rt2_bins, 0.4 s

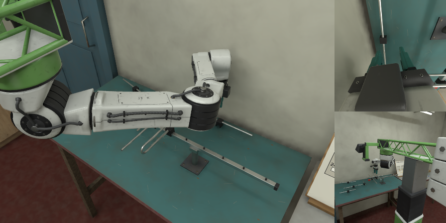R 912 -141 912, -1 0 -100, -99 -15 1, 50. Base. Camera 124 -540 1656, 58 49 -65, 60 -80 -5

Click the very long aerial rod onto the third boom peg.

0 145 122 95 127 128 99 118 128 128 128
